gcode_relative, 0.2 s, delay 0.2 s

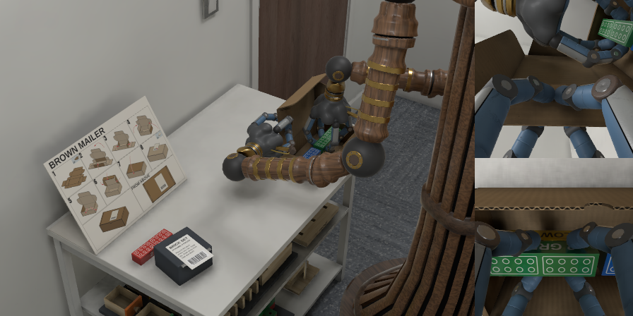R 427 184 52, 8 5 -100, 25 97 7, 50, tips 0 -36 178, 35 -1 177, -1 34 177, -35 1 177. L 444 332 159, 51 -86 -3, -72 -41 -56, 8, tips 0 14 173, 14 3 172, -1 -14 174, -14 -1 173. Base. Camera -1182 1297 1445, 72 -35 -60, -45 -89 -1

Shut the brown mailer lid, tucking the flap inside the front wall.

T1 G91 G1 X-1.2 Y4.4 Z-0.6 A0.0 B0.0 C0.0 S35.9
T1 M100 (middle) 1.4 0.7 -0.2
T2 G91 G1 X0.0 Y0.0 Z0.0 A0.0 B0.0 C0.0 S0.0
